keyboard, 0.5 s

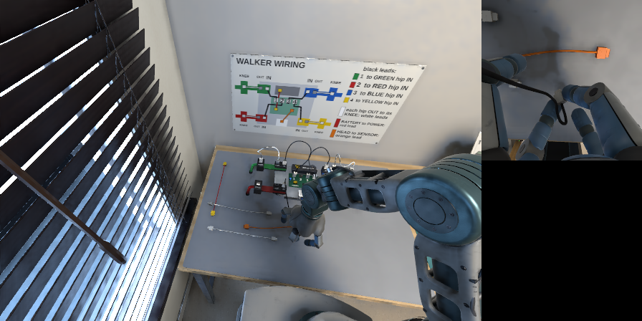R 201 742 323, 0 100 1, 64 1 -76, 84, tips 0 -71 158, 14 0 160, 0 32 158, -14 0 160. Base. Camera 806, 0 75 66, 100 0 0

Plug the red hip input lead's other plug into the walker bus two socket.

> d7 r7 s1 q1
